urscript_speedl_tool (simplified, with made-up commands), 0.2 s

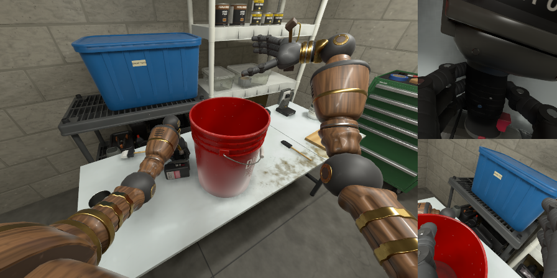R 147 123 606, -87 18 45, 35 -43 83, 126, tips 0 -75 145, 23 74 147, 0 74 147, -23 74 147. L -165 637 645, 3 100 4, -91 5 -41, 37, tips 0 26 145, 23 -27 146, 0 -28 146, -23 -28 146. Head 15 38. Camera 1411, 0 62 79, 100 0 0

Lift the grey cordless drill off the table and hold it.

right: speedl(in_tool([0.000, 0.000, 0.000, 0.00, 0.00, 0.00]), a=5)
right: rq_move(0)
right: set_thumb([0.000, 0.000, 0.000])
right: set_index([0.000, 0.000, 0.000])
right: set_middle([0.000, 0.000, 0.000])
right: set_ring([0.000, 0.000, 0.000])
left: speedl(in_tool([-0.003, -0.005, -0.040, 0.00, 0.00, 0.00]), a=5)
left: rq_move(211)
left: set_thumb([0.000, 0.000, 0.000])
left: set_index([0.000, 0.000, 0.000])
left: set_middle([0.000, 0.000, 0.000])
left: set_ring([0.000, 0.000, 0.000])
set_head([0.00, 0.00])
